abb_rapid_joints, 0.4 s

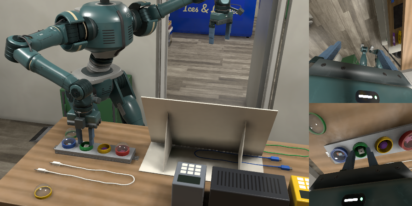R joints 97 68 -116 91 -88 71 -102, 452 -421 826, -1 0 -100, 83 56 -1, 34. L joints 126 45 -113 82 -66 98 -147, 500 290 1095, 0 0 -100, 0 -100 0, 110. Torso joints 351. Base. Camera 1387 -963 1492, -65 62 -43, 69 73 1
T_ROB_R: MoveAbsJ [97.4,67.8,-116.5,91.2,-87.5,70.6,-101.8], vmax, fine, tool0;
T_ROB_R: g_MoveTo 33.6;
T_ROB_L: MoveAbsJ [125.9,45.4,-112.6,81.9,-66.4,97.5,-146.7], vmax, fine, tool0;
T_ROB_L: g_MoveTo 110.0;
Set_torso [351.4];
Set_base [0.0,0.0,0.0];

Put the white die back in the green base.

T_ROB_R: MoveAbsJ [99.9,68.5,-116.4,92.1,-86.9,73.0,-101.8], vmax, fine, tool0;
T_ROB_L: MoveAbsJ [125.9,45.4,-112.6,81.9,-66.4,97.6,-146.8], vmax, fine, tool0;
Set_base [0.2,0.0,0.0];
